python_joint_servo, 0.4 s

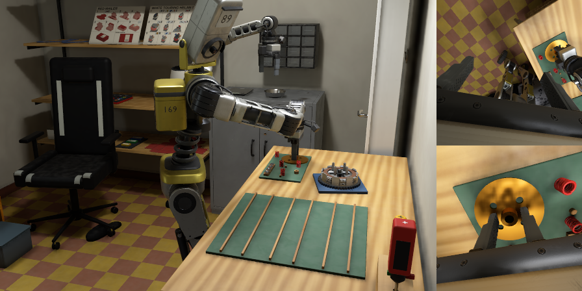R joints 71 -6 -83 65 -111 89 -84, 444 94 27, 0 0 -100, -45 -90 0, 37. L joints 149 61 -124 100 -61 105 -125, 378 331 351, 0 0 -100, 35 -94 0, 110. Torso joints 468. Base. Camera -76 -1640 640, 11 95 -30, 99 -12 -1
right.servo_j([1.232, -0.108, -1.455, 1.129, -1.938, 1.560, -1.460])
right.gripper.move(0.037)
left.servo_j([2.603, 1.056, -2.158, 1.737, -1.059, 1.838, -2.179])
left.gripper.move(0.110)
torso.move(0.468)
base.move(0.000, 0.000, 0.000)

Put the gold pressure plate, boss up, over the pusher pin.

right.servo_j([1.230, -0.107, -1.456, 1.134, -1.939, 1.560, -1.449])
right.gripper.move(0.013)
